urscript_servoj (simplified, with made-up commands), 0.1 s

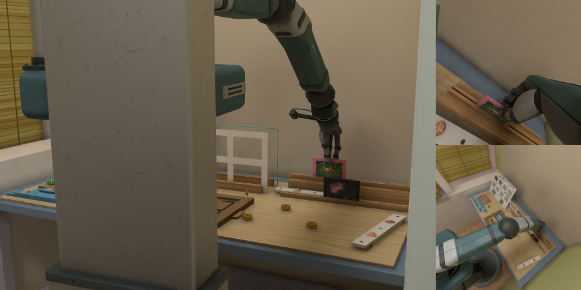R joints 13 80 55 8 -1, 773 -149 916, -1 -1 -100, 98 -21 0, 0, tips 15 39 124, 22 52 125, 4 54 125. Torso joints 847. Base. Camera -751 -404 1259, 91 37 -19, 37 -93 -1
servoj([0.2260, 1.4011, 0.9633, 0.1347, -0.0228])
rq_move(255)
set_thumb([0.015, 0.039, 0.124])
set_index([0.022, 0.052, 0.125])
set_middle([0.004, 0.054, 0.125])
set_torso([0.847])
set_base([0.000, 0.000, 0.0000])

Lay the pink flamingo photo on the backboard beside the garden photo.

servoj([0.2259, 1.3568, 1.0030, 0.1388, -0.0226])
set_thumb([0.017, 0.053, 0.119])
set_index([0.021, 0.043, 0.122])
set_middle([0.004, 0.050, 0.123])
set_base([0.000, 0.000, 0.0001])
